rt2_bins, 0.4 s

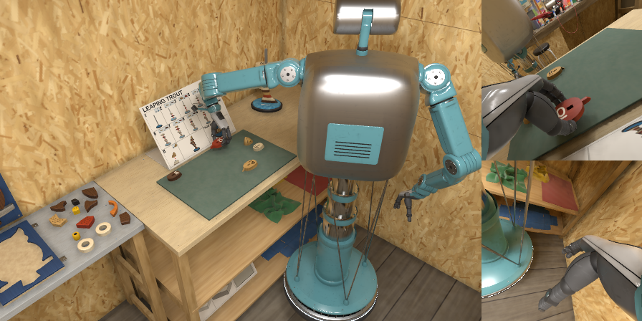R 100 -281 638, -28 3 -96, 91 34 -25, 96, tips 15 -12 123, 21 106 124, 4 106 125. L 159 570 903, -17 10 -98, 49 87 1, 42, tips 15 -17 124, 21 -73 125, 4 -74 125. Base. Camera -1300 96 1950, 77 20 -61, 21 -98 -5

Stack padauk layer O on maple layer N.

0 128 128 128 128 128 128 0 128 128 128 128 128 128 128 128 128 128 128 145 128 128 128 183 128 128 128 128 128 128 128 128 128 128 128 128
